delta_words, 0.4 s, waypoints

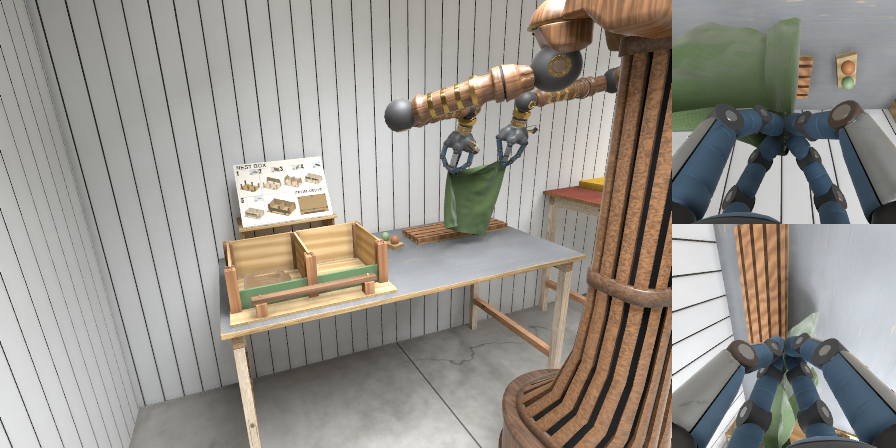R 759 285 1726, -11 93 36, -48 27 -83, 1, tips 0 -10 181, 11 1 180, 3 11 184, -10 -2 184. L 503 292 1651, -11 93 36, -49 26 -83, 8, tips 0 14 173, 12 0 172, -1 -13 173, -13 1 173. Base. Camera 683, -2 30 96, 100 7 0

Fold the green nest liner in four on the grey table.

R up 4 near 1 tipnear 1 close 1t500537472i452499460m497443455r557502455 L right 2 down 13 near 1 cw 5 tipright 2 close 8t500481487i472500479m501529478r529498478 B500500500
